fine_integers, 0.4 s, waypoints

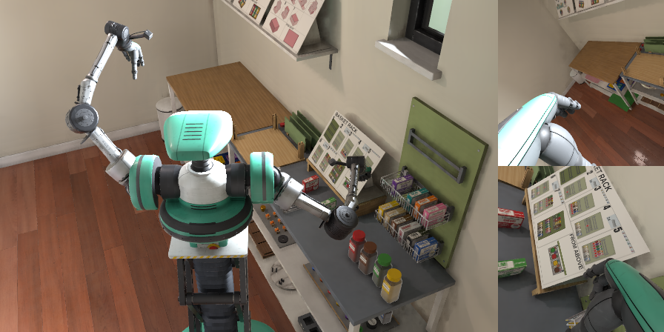R 319 -617 252, -4 -10 -99, 93 -36 -1, 69, tips 15 -10 124, 15 104 124, 6 44 74, -10 40 66, -21 39 60. L 393 267 793, 0 0 -100, -100 0 0, 96, tips 15 12 123, 21 -106 124, 4 -106 125, -13 -107 122, -28 -104 102. Base. Camera -1250 -210 1543, 80 3 -60, 1 -100 -4
31862,-61655,25236,25423,17428,-1419,6850,1496,-991,12373,1464,10350,12435,611,4367,7407,-1020,3979,6638,-2122,3878,5969,39288,26732,79328,22228,-22195,-10,9600,1502,1198,12309,2111,-10565,12424,402,-10619,12530,-1256,-10691,12154,-2816,-10436,10223,0,0,0

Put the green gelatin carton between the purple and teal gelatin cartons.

39026,-54168,15507,29355,10915,-366,6882,1500,-1019,12368,1464,10384,12462,657,4321,7348,-1027,3992,6558,-2088,3871,5977,39293,26749,79301,22227,-22195,-10,9600,1502,1198,12309,2111,-10565,12424,402,-10619,12530,-1256,-10691,12154,-2816,-10436,10223,12,-4,-2
